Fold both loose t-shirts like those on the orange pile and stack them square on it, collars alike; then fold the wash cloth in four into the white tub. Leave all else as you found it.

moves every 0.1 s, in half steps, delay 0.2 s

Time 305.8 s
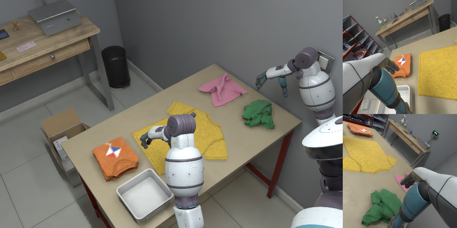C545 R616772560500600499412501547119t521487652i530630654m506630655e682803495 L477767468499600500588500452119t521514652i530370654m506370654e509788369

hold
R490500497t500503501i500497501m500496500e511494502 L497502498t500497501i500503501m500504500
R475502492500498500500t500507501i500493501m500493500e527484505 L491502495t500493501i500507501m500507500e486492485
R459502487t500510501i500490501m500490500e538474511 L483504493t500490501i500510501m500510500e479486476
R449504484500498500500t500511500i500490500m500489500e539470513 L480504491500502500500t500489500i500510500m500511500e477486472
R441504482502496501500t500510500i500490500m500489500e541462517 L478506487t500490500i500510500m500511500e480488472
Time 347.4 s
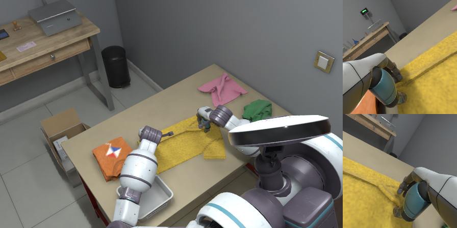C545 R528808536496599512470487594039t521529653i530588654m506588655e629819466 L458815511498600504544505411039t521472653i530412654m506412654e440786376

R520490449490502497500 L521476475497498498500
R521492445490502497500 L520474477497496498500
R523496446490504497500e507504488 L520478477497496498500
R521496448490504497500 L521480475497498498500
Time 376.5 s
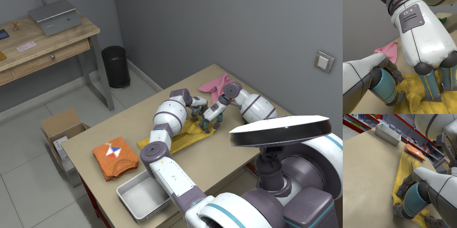C545 R538820541496600499407496463023t521535653i529577654m506578654e640802486 L526819566503600503428504430023t521465653i530421655m506421654e474751440

R494506499t500505500i500495500m500496500 L498504496t500496500i500505500m500505500
R495506497t500506500i500495500m500495500 L497502498t500496500i500505500m500505500
Rt500506500i500494500 Lt500496500i500505500m500505500
Rt500507500i500494500m500496501 Lt500496500i500505500m500505500
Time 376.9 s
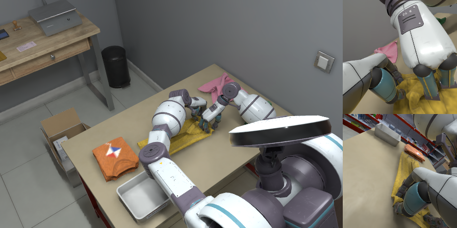C545 R536820541496600499407496463012t522539654i529571655m506572654e640802486 L525819565503600503428504430013t521461653i530427655m506427655e473751440

Rt500508499i500494499m500496500 Lt500496500i500506500m500505500
Rt500509499i500494499m500495500 Lt500495500i500506500m500506500
Rt500504499i500498499m500494500 Lt500495500i500506500m500506500
Lt500494500i500506499m500506500
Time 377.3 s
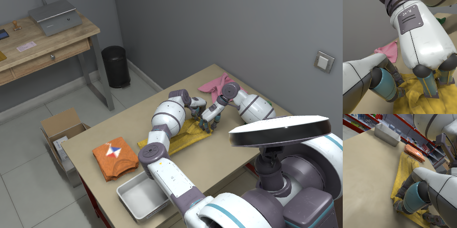C545 R536820541496600499407496463003t521544654i529567655m506567655e639802486 L524819565503600503428504430002t521457653i530434655m506434655e473751440

Rt500507498i500495499m500499499 Lt500493499
Rt501511497i500492498m500499498 Lt500495499i500505499m500503499
Rt501514496i500490497m500498498 Lt501491498i499507498m500504498
Lt501487496i499509497m501505497
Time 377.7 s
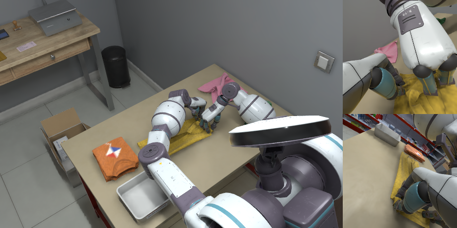C545 R536820541496600499407496463002t521544654i529567656m506565655e640802486 L525819565503600503428504430000t521456654i530436655m506438656e473751440

hold
hold
hold
R498496499 L496494500501502498500
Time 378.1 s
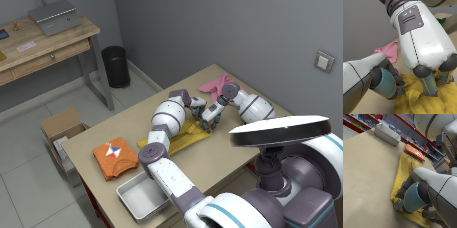C545 R536820541496600499407496463001t521544654i530566655m505565654e640802486 L525819565503600503428504430000t521456654i530437655m506439655e473751440

R493484496t502520494i499488495m501496498 L490480497t502481494i499513495m500506497
R488470493502498497500t503529489i499482492m501493496 L485468494501504498500t503472489i499518492m500508495
R485462489503498495500t504531488i499480491m501492496 L484460491504504498500t504469488i498520491m501509495
R482456487 L482458487504504498500
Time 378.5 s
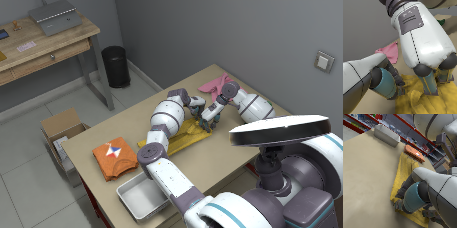C545 R535817540497600499407497462000t521546654i530566655m506565654e639801487 L523815564504600504427505432000t521455654i532438655m506440654e470750439

R479454485500498496500 L478456487502504497500i493515493m501508496e470482484
R477456484500498496500 L473456487502506497500i494517492e471482486
R474458485500498496500 L471458486503506495500e471486483
R472460481501496498500 L471460483503506495500i501521491
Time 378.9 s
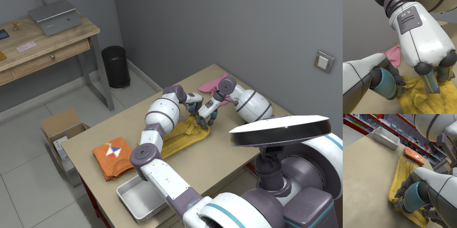C545 R531807537500600500408500461000t521546654i531565655m506564654e634798491 L519806562506600506425508434000t520454654i528437655m506440654e464747435

R467460481501496498500 L469460482502506497500
R468462479500498496500e461494514 L466462480502506497500
R466462480500498496500e462492517 L466462480502506497500
R465464477e476480525 L464464479502506497500
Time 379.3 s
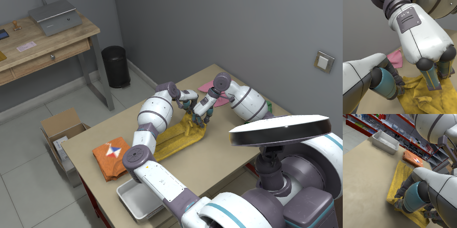C545 R524799533502600501409503459000t521546654i531565655m506564654e628796495 L512798558509599508423512438000t520454654i529437655m506440654e457745431

R464464479501496498500e488466532 L466464480503504495500
R466466480501496498500e482470527 L464466479502504497500
R467468478501498498500 L464468479502506497500
R463472476501498498500 L462470478500506496500
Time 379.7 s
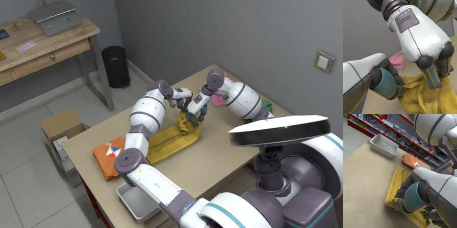C545 R517791529505600502410505457000t521546654i531565655m506564654e623791501 L505790554512599510421515440000t520454654i529437655m506440654e451744426

R462470478502498497500e469476521 L460472477500504496500
R460470477502496497500e478464529 L460470477502504497500
R463472476e476468525 L463472476502506497500
R465476477499498497500 L463476476
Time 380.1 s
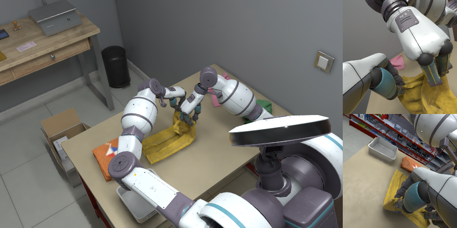C545 R509785525507600504411508456000t521546654i531565655m506564654e617786505 L497784549515598510419518444000t520454654i529437655m506440654e446743422

R467480481499498497500 L466478480501504498500e481490482
R471482483 L469482482501504498500e482488483
R479488485500498500500 L476488486
R489492491 L487494490
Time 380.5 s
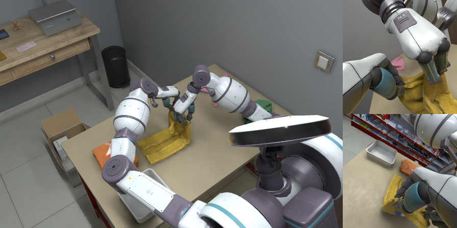C545 R502781520509600504411510455000t521546654i531565655m506564654e610783507 L490779545516598511418520446000t520454654i529437655m506440654e442741417

L497498498
R500500500500500500500
hold
hold
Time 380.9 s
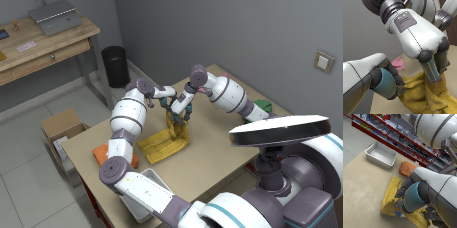C545 R501780519509600504412510454000t521546654i531565655m506564654e608782507 L488778544517598511418520447000t520454654i529437655m506440654e441741417

hold
hold
hold
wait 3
R491506495501500498500 L490506494501502498500
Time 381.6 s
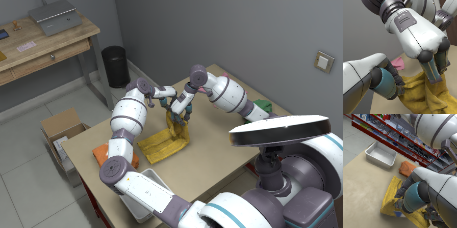C545 R501780519509600504412510454000t521546654i531565655m506564654e608782507 L488778544517598511418520447000t520454654i529437655m506440654e441741417

R481512489 L481512489502504497500
R471520483502500497500 L471520483503504495500
R467522481502498497500 L467522481503504495500
R467526478502498497500 L462526478503504495500
R465528477502498497500 L462528478503504495500
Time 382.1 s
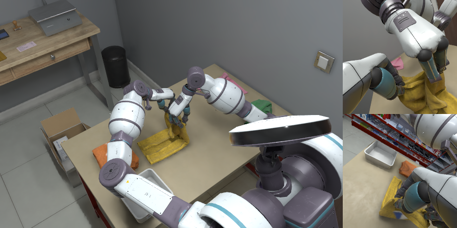C545 R497783517511599505412512454000t521546654i531565655m506564654e604783507 L484781541519597512417523449000t520454654i529437655m506440654e439745413

R462530478502500497500 L462530478503504495500e490520478
R462528478502500497500 L465532477503504495500e492518479
R464530479505498496500 L462532478503504495500e493520480
R465532477505498496500 L464532479503506495500e497522485
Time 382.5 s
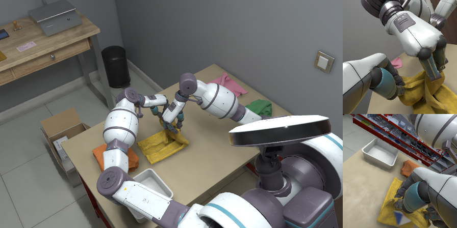C545 R489789512513599506413515453000t521546654i531565655m506564654e598785505 L477787537524596514417527452000t520454654i529437655m506440654e437750408

R465534477502498497500 L466536480503506495500e499524486
R466534480502498497500 L466534480503506495500e499522486
R467534481503498495500 L466536480503506495500e502520489
R468538479503498495500 L466538480504506493500e503520490
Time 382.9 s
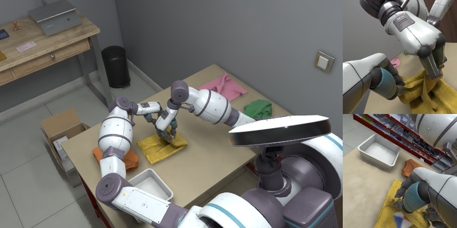C545 R482795508517598509414519453000t521546654i531565655m506564654e592786503 L469794532528595515416532456000t520454654i529437655m506440654e437755405

R467536481505498496500 L466536480504504493500
R468538479505498496500 L468540479501504494500
R470538480503498495500 L470540480501506494500
R470540480503498495500 L471538483503506495500
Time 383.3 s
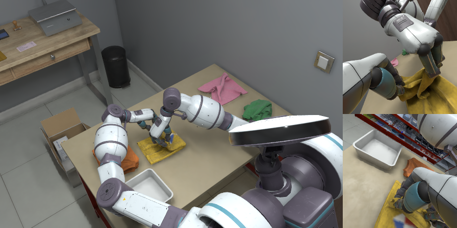C545 R475804503521597512416524452000t521546654i531565655m506564654e586787500 L462802528534593516416538460000t520454654i529437655m506440654e438759403

R472538484503498495500 L472540484503506495500
R475534483502500497500 L474538485501508494500
R478528487504500498500 L479530488500506496500
R484524491 L484524491501504498500
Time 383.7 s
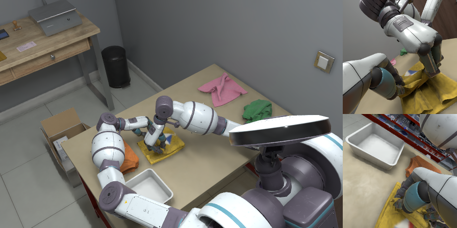C545 R470811500524596514417528451000t521546654i531565655m506564654e580789497 L457809525538591517416542465000t520454654i529437655m506440654e440763404

R491514495501500498500 L491514495
L497504498500502500500
hold
R500500500
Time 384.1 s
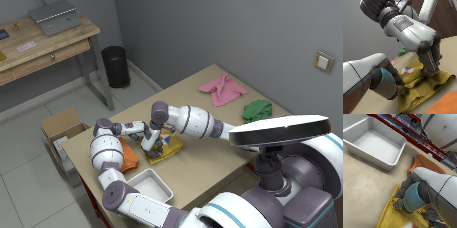C545 R467815499526595515418530452000t521546654i531565655m506564654e578789496 L454813523541590516416544467000t520454654i529437655m506440654e441763405

R500500500499500502500 Lt504471489i499520492
R501500498497500505500t502519492i498490495m500500498 L497502501498500508500t503482493i500509496m500500498
R502500497495500509500t501498498i499509500m500513501 L493502500494500515500t501502498i500490500m500489499
R502498497493500512500t500483500i499518500m500523501 L493498500491500520500t500516499i500475500m500474501e485472498
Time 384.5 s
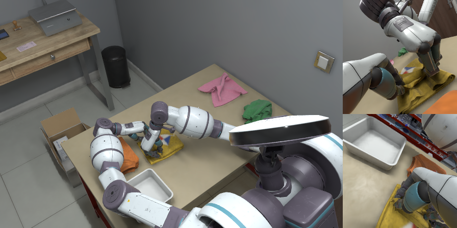C545 R467815499525596514417529452000t521546654i531565655m506564654e579790496 L454813523540590516416543468000t521454654i531439655m506440654e441763405

R500496496491500516500t501480500i499521499m500520501 L493494500490500524500t501521500i499477500
R498488492491502516500t500481500i499517499m500513500 L493486500490500524500t500518501i499480499m500484501
R496480491492504514500t500493500i500508500m500504500 L495478501492500521500t500507501i499492500m500493500
R498472492493506512500t500499500i500502500 L496474502493500519500t500501500i500498500
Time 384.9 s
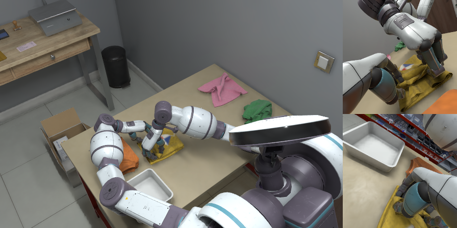C545 R466814497515599508415517451038t522529653i529586654m506587654e583793495 L451813523524597509410526465036t522472653i530414655m506415655e438757405

R500472496494508510500 L498474503494500515500t500499500
R505474496497510510500i500499500 L498474503496500511500
R506476497498510508500 L499476506498502508500
R506474497497512505500 L499474506496502507500
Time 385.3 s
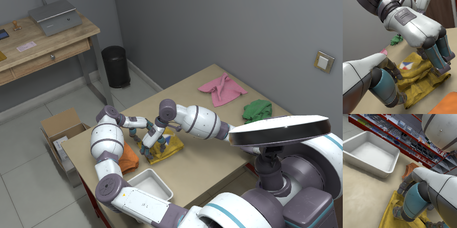C545 R466809496508600504412509454041t522527653i530589654m506588654e586795494 L450808523514599506408515464040t522473653i530412655m506412655e436752406

R506474497497512505500 L501474505496502507500
R508474498496512507500 L501474505497502505500
R508476498496510507500 L505476508499502506500
R510480499497508505500 L505478508499502506500e500476512
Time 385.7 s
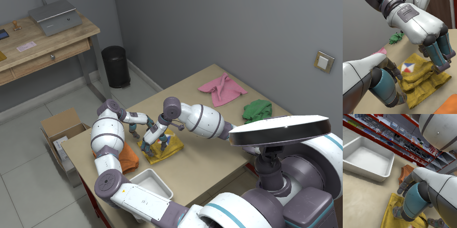C545 R467803495503600501407503463040t522528653i530588654m506588654e588796493 L450802524508600503407509465040t521473653i530412655m506412655e436748408

R509482501500508504500 L505482508498502503500
L502488504499502502500
hold
hold
